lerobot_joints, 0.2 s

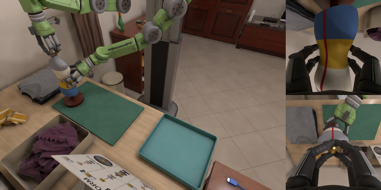R joints 16 14 76 24 118 150 19, 565 -340 357, 0 0 -100, 12 99 0, 0, tips 20 -2 144, 18 8 146, -18 6 146, -18 -8 145. L joints -54 30 1 46 110 21 155, 563 -340 185, 76 -55 -35, 59 81 0, 75, tips 19 46 146, 18 -45 146, -18 -44 147, -18 37 147. Torso joints 842. Base. Camera 1015 364 739, -65 -31 -69, -43 90 -1
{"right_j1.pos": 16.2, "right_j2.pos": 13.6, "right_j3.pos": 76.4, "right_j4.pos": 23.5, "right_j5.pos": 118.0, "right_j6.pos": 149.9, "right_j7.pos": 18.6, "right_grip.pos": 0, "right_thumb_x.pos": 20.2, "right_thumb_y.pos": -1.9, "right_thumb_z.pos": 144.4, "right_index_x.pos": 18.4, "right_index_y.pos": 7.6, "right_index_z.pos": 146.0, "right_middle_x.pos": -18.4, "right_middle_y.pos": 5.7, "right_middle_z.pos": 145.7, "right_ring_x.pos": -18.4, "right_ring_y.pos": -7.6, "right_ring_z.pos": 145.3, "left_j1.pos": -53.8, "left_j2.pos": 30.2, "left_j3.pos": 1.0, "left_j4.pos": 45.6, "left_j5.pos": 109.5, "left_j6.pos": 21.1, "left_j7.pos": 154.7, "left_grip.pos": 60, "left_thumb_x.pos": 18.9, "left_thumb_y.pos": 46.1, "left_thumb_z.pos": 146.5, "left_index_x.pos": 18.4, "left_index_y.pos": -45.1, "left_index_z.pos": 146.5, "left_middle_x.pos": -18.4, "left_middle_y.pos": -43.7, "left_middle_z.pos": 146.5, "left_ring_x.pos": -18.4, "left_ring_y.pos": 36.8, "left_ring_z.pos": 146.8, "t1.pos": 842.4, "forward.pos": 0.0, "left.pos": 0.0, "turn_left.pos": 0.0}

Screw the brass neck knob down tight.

{"right_j1.pos": 16.3, "right_j2.pos": 13.8, "right_j3.pos": 76.3, "right_j4.pos": 23.5, "right_j5.pos": 117.9, "right_j6.pos": 150.3, "right_j7.pos": 43.7, "right_grip.pos": 0, "right_thumb_x.pos": 18.8, "right_thumb_y.pos": 4.0, "right_thumb_z.pos": 140.5, "right_index_x.pos": 18.4, "right_index_y.pos": -7.5, "right_index_z.pos": 138.7, "right_middle_x.pos": -18.4, "right_middle_y.pos": -8.6, "right_middle_z.pos": 138.4, "right_ring_x.pos": -18.4, "right_ring_y.pos": 6.9, "right_ring_z.pos": 138.8, "left_j1.pos": -53.8, "left_j2.pos": 30.3, "left_j3.pos": 0.5, "left_j4.pos": 45.9, "left_j5.pos": 108.6, "left_j6.pos": 20.9, "left_j7.pos": 155.9, "left_grip.pos": 48, "left_thumb_x.pos": 18.4, "left_thumb_y.pos": 33.4, "left_thumb_z.pos": 145.7, "left_index_x.pos": 17.4, "left_index_y.pos": -26.2, "left_index_z.pos": 144.5, "left_middle_x.pos": -19.4, "left_middle_y.pos": -24.6, "left_middle_z.pos": 144.4, "left_ring_x.pos": -19.4, "left_ring_y.pos": 18.7, "left_ring_z.pos": 143.5, "t1.pos": 843.3, "forward.pos": 0.0, "left.pos": 0.0, "turn_left.pos": 0.0}
